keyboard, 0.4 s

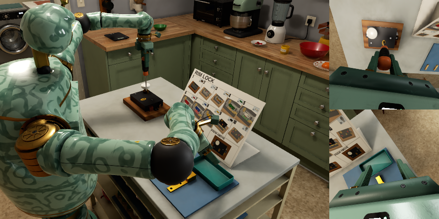R 162 624 739, 56 81 16, 26 1 -97, 70. L -97 528 1326, 0 100 -1, 45 -1 -89, 28. Base. Camera 797, 0 52 86, 100 0 0

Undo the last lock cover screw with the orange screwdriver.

L> a17 r2 w14 e46 l1 x28
